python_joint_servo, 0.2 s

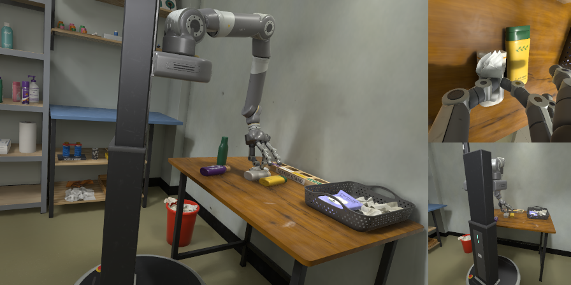R joints -25 71 11 99 120 -45 -2, 505 161 820, 16 -42 -89, 33 -83 45, 0, tips 0 -13 175, 30 95 176, 0 9 178, -30 95 176. Torso joints 968. Base. Camera -46 -1096 1162, 23 95 -19, 97 -21 13
arm.servo_j([-0.440, 1.242, 0.187, 1.735, 2.093, -0.792, -0.036])
arm.gripper.move(0.000)
arm.move_thumb(0.000, -0.013, 0.175)
arm.move_index(0.030, 0.095, 0.176)
arm.move_middle(0.000, 0.009, 0.178)
arm.move_ring(-0.030, 0.095, 0.176)
torso.move(0.968)
base.move(0.000, 0.000, 0.000)

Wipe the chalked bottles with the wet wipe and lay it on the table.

arm.servo_j([-0.478, 1.220, 0.155, 1.827, 2.021, -0.736, 0.059])
arm.move_thumb(0.000, 0.005, 0.167)
arm.move_middle(0.000, -0.020, 0.162)
